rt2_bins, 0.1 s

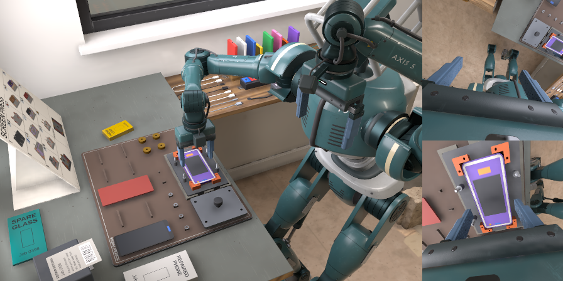R 391 -239 70, 0 1 -100, -98 18 0, 81. L 348 177 436, 0 0 -100, 0 -100 0, 110. Base. Camera 879 600 936, -42 -65 -64, -83 55 -2

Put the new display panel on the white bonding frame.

0 134 132 133 128 128 140 68 128 128 128 128 128 128 0 128 128 128
